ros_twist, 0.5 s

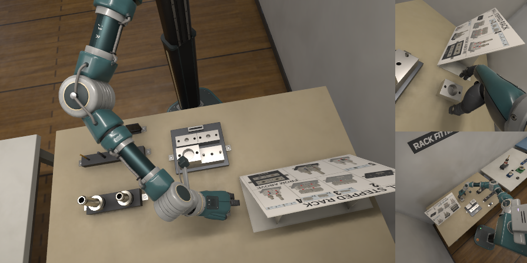R 559 -340 108, -1 1 -100, 62 79 0, 82, tips 15 -2 125, 23 95 126, 7 95 125, -10 40 66, -22 40 59. Base. Camera 602 -399 869, -32 20 -93, 63 78 -5

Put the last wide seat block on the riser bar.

twist: {linear: {x: 0.018, y: 0.018, z: -0.048}, angular: {x: 0.01, y: 0.01, z: 0.20}}
gripper: {position: 0.082}
thumb: {thumb_x: 0.000, thumb_y: 0.000, thumb_z: 0.000}
index: {index_x: 0.000, index_y: 0.000, index_z: 0.000}
middle: {middle_x: 0.000, middle_y: 0.000, middle_z: 0.000}
ring: {ring_x: 0.000, ring_y: 0.000, ring_z: 0.000}
little: {little_x: 0.000, little_y: 0.000, little_z: 0.000}
cmd_vel: {linear: {x: 0.000, y: 0.000}, angular: {z: 0.000}}
